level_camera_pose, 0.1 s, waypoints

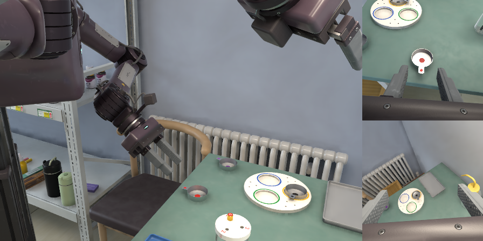R 182 70 440, 63 56 54, 56 17 -81, 110. L -19 399 680, 72 63 -30, -39 0 -92, 45. Camera 473, 0 38 92, 100 -1 0
R546518360563556554556517419110 L495600420572563470461500408045

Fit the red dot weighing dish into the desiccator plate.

L501609418572563470461500408028
